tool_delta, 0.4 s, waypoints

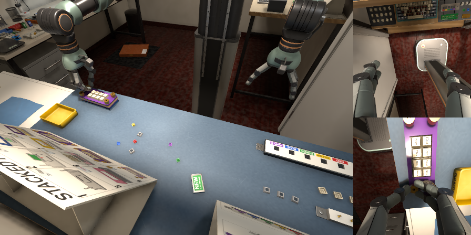R -362 423 560, 0 100 0, -42 0 -91, 6, tips 0 -11 145, 12 12 146, -12 12 146. L 322 409 501, 0 100 1, -87 -1 49, 126, tips 0 75 145, 12 -74 147, -12 -74 147. Base. Camera 471, -2 75 67, 100 3 0

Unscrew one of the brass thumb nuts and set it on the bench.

R497502500499500393494t500513493i500490496m500488495 L500500500 B500500500
